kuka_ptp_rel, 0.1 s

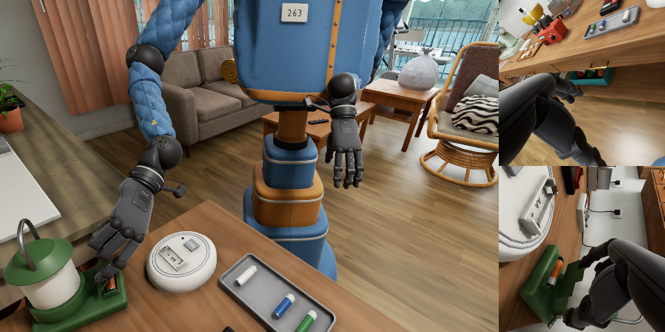R joints 22 38 -45 74 -35 -42 36, 568 -439 77, 38 -72 -58, 92 38 13, 41, tips 17 7 123, 27 86 125, 6 44 74, -13 40 66. L joints -19 1 -35 117 -31 -68 34, 296 61 74, 0 0 -100, -100 0 0, 96, tips 17 13 122, 29 -106 123, 6 -107 125, -18 -107 121. Torso joints 476. Camera 897 -202 456, -85 5 -52, 5 100 2

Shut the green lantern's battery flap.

R: PTP_REL {A1 -0.35, A2 -0.37, A3 0.10, A4 -0.16, A5 -0.51, A6 0.00, A7 0.52}
R: GRIP(40.8)
